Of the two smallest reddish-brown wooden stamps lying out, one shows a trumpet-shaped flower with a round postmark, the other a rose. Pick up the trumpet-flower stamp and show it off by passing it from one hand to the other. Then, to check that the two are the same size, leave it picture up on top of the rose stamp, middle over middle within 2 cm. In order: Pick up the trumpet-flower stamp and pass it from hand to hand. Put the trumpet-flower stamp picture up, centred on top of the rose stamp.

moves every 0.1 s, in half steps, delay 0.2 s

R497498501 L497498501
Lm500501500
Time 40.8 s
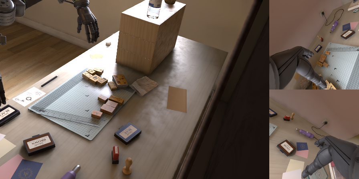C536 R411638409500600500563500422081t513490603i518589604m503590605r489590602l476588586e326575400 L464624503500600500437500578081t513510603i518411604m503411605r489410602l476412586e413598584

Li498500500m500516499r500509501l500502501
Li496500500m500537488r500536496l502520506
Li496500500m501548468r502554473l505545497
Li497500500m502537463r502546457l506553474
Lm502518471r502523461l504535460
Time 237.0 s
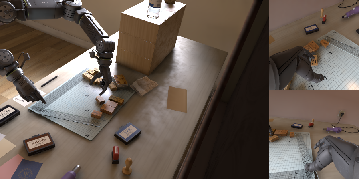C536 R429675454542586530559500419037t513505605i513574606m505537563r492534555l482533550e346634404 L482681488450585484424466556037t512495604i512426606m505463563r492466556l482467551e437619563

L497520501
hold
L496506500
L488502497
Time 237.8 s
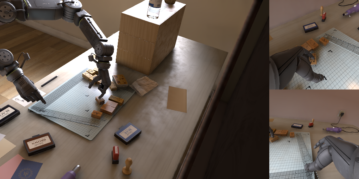C536 R429675454542586530559500419037t513505605i513574606m505537563r492534555l482533550e346634404 L480685487451586484424466556037t512495604i512427605m505463563r492466556l482467551e437621563

L429502477
L426498476
L424496475
L422498474i499501500
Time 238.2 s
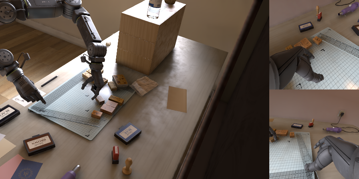C536 R429675454542586530559500419037t513505605i513574606m505537563r492534555l482533550e346634404 L472686484451586484424466556038t512495604i513426605m505463563r492466556l482467551e437617564

L422498474
L422498474
L425498473
L425498473
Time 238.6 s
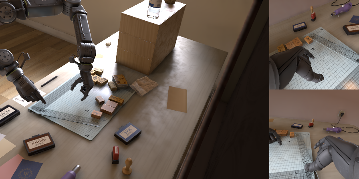C536 R429675454542586530559500419037t513505605i513574606m505537563r492534555l482533550e346634404 L460686480451586485424466555037t512495604i512426605m505463563r492466556l482467551e436613565

L425498473
L422498474
L424498475
L430498475
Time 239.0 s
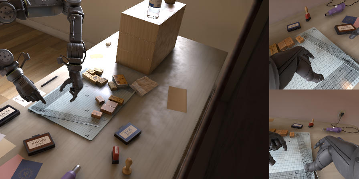C536 R429675454542586530559500419037t513505605i513574606m505537563r492534555l482533550e346634404 L449686476450585485424466555037t512495604i512427605m505463563r492466556l482467551e436614565

L441498480
L455498484
L467494490
L482476492
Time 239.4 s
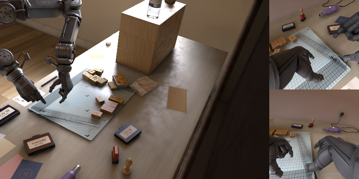C536 R429675454542586530559500419037t513505605i513574606m505537563r492534555l482533550e346634404 L439686472450585484424466556037t512495604i512427605m505463563r492466556l482467551e437617564

R499500502 L494454493498500499500
R509502510 L513422486493498497500
R521506522 L531400479484496493500
R538516539 L551388468478496490500
